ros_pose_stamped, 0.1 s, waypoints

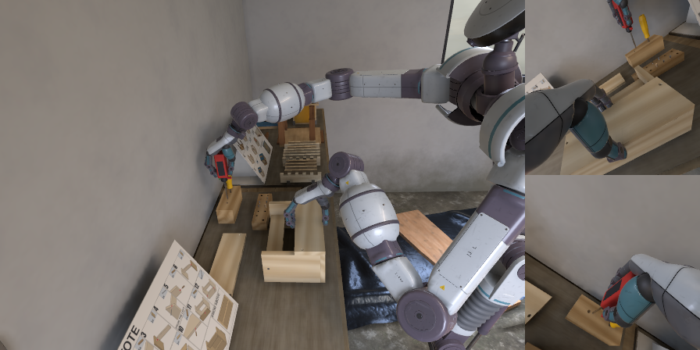R 896 -230 1052, 0 0 -100, 100 6 0, 35, tips 22 29 153, 30 84 155, 5 85 154. L 550 -4 973, 1 2 -100, -100 -1 -1, 88, tips 21 -4 153, 29 -112 154, 5 -113 154. Base. Camera 536 945 1704, 14 -86 -49, -99 -11 -9
right_pose: {position: {x: 0.8957, y: -0.2297, z: 1.0518}, orientation: {x: -0.687, y: -0.726, z: 0.000, w: 0.003}}
right_gripper: {position: 0.0353}
right_thumb: {thumb_x: 0.0218, thumb_y: 0.0288, thumb_z: 0.1531}
right_index: {index_x: 0.0304, index_y: 0.0844, index_z: 0.1548}
right_middle: {middle_x: 0.0054, middle_y: 0.0846, middle_z: 0.1542}
left_pose: {position: {x: 0.5500, y: -0.0038, z: 0.9734}, orientation: {x: -0.709, y: 0.705, z: 0.001, w: 0.011}}
left_gripper: {position: 0.0883}
left_thumb: {thumb_x: 0.0213, thumb_y: -0.0036, thumb_z: 0.1533}
left_index: {index_x: 0.0292, index_y: -0.1120, index_z: 0.1545}
left_middle: {middle_x: 0.0052, middle_y: -0.1126, middle_z: 0.1544}
base: {forward: 0.0000, left: 0.0000, turn_left: 0.000}

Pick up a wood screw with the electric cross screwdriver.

right_pose: {position: {x: 0.8949, y: -0.2342, z: 1.0542}, orientation: {x: -0.684, y: -0.730, z: 0.001, w: 0.005}}
right_gripper: {position: 0.0211}
right_thumb: {thumb_x: 0.0258, thumb_y: 0.0680, thumb_z: 0.1394}
right_index: {index_x: 0.0295, index_y: 0.0568, index_z: 0.1455}
right_middle: {middle_x: 0.0066, middle_y: 0.0710, middle_z: 0.1495}
left_pose: {position: {x: 0.5495, y: -0.0034, z: 0.9712}, orientation: {x: -0.708, y: 0.706, z: 0.003, w: 0.010}}
left_gripper: {position: 0.0744}
left_thumb: {thumb_x: 0.0232, thumb_y: -0.0471, thumb_z: 0.1484}
left_index: {index_x: 0.0289, index_y: -0.0832, index_z: 0.1528}
left_middle: {middle_x: 0.0060, middle_y: -0.0972, middle_z: 0.1531}
base: {forward: -0.0004, left: 0.0007, turn_left: 0.000}
